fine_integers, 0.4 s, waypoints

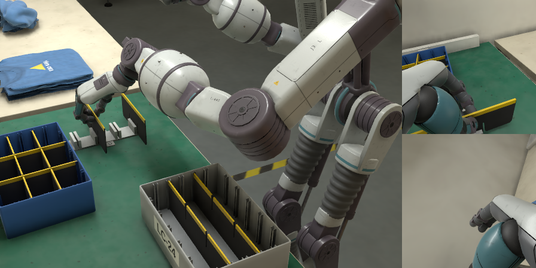R 439 -478 381, 91 42 6, 42 -91 0, 119, tips 21 -14 152, 30 130 154, 6 130 155. L 595 -315 88, 1 -40 -92, -100 -1 -1, 0, tips 23 -50 151, 31 -68 151, 6 -68 150. Camera 888 953 812, -38 -76 -53, -89 45 0
43876,-47761,38064,-19194,-4144,-20337,11900,2132,-1356,15192,2993,12958,15360,575,13026,15451,59542,-31518,8849,20023,-19918,4314,0,2307,-4959,15121,3104,-6842,15080,643,-6844,14953

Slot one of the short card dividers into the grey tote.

43865,-47751,38094,-19190,-4145,-20342,11900,2125,-1353,15192,2996,12954,15362,572,13023,15453,59542,-31054,17479,20217,-19730,4274,0,2380,-5796,14827,3055,-6282,14835,664,-6345,14712
